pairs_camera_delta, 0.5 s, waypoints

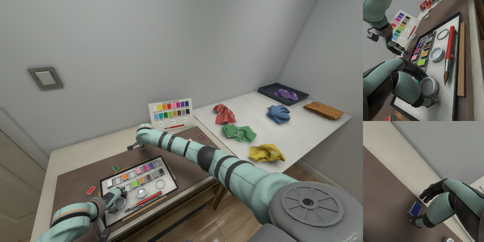R -220 144 738, -4 79 62, -48 -56 68, 41, tips 13 13 105, 18 66 105, 4 67 106. L -242 323 520, -1 72 69, -27 66 -70, 38, tips 12 -12 104, 18 -63 106, 4 -63 106. Base. Camera 626, 4 -78 -62

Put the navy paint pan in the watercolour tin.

R: position x=-1 y=+10 z=+8 rotation rx=+0.2 ry=+0.4 rz=-0.2 thumb thumb_x=+0 thumb_y=+0 thumb_z=+0 index index_x=+0 index_y=+0 index_z=+0 middle middle_x=+0 middle_y=+0 middle_z=+0 | L: position x=+1 y=+2 z=+2 rotation rx=-4.4 ry=-0.7 rz=+0.5 grip=-4 thumb thumb_x=+0 thumb_y=-2 thumb_z=+0 index index_x=+0 index_y=+2 index_z=-1 middle middle_x=+0 middle_y=+2 middle_z=+0 | base forward=+0 left=+0 turn_left=+0.0
